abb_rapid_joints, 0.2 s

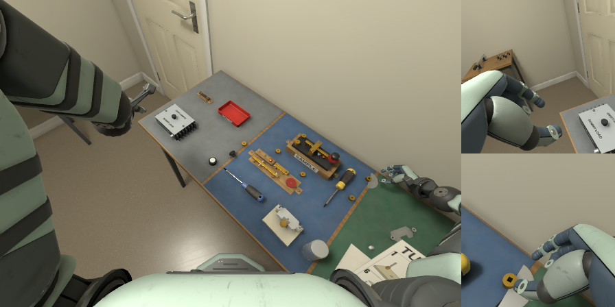R joints 87 58 -11 58 -51 4 3, 454 -566 58, 30 44 -85, 84 -55 1, 19, tips 13 17 105, 13 62 105, 5 36 62, -8 34 55. L joints 151 -6 -1 127 20 27 70, 540 262 329, 53 -19 -83, -56 -81 -18, 18, tips 13 -18 105, 13 -61 106, 6 -37 62, -9 -34 55. Torso joints 831. Base. Head 0 58. Camera 123 -2 747, 53 0 -85, 0 -100 0
T_ROB_R: MoveAbsJ [86.7,57.6,-10.8,57.6,-51.2,4.4,3.2], vmax, fine, tool0;
T_ROB_R: g_MoveTo 19.2;
T_ROB_R: Set_thumb [12.6,17.2,104.7];
T_ROB_R: Set_index [12.9,61.5,105.3];
T_ROB_R: Set_middle [5.3,36.5,62.2];
T_ROB_R: Set_ring [-8.1,33.7,55.4];
T_ROB_L: MoveAbsJ [150.7,-6.5,-0.7,127.3,20.3,26.8,69.7], vmax, fine, tool0;
T_ROB_L: g_MoveTo 17.9;
T_ROB_L: Set_thumb [12.8,-18.3,104.5];
T_ROB_L: Set_index [12.6,-60.6,105.5];
T_ROB_L: Set_middle [5.5,-36.9,61.9];
T_ROB_L: Set_ring [-8.5,-33.9,55.3];
Set_torso [830.5];
Set_base [0.0,0.0,0.0];
Set_head [0.0,58.1];

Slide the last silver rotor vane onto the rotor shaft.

T_ROB_R: MoveAbsJ [82.0,56.2,-7.4,55.8,-50.5,6.0,4.0], vmax, fine, tool0;
T_ROB_R: g_MoveTo 19.5;
T_ROB_R: Set_thumb [12.5,16.6,105.2];
T_ROB_R: Set_index [12.9,61.6,105.2];
T_ROB_R: Set_middle [5.3,36.8,62.8];
T_ROB_R: Set_ring [-8.0,33.7,55.4];
T_ROB_L: MoveAbsJ [150.7,-6.5,-0.7,127.2,20.3,26.8,69.7], vmax, fine, tool0;
T_ROB_L: g_MoveTo 18.0;
T_ROB_L: Set_thumb [12.6,-18.5,104.7];
T_ROB_L: Set_index [12.3,-61.1,105.4];
T_ROB_L: Set_middle [5.5,-37.0,62.1];
T_ROB_L: Set_ring [-8.5,-33.9,55.4];
Set_base [0.1,0.0,0.0];
Set_head [-0.1,57.9];
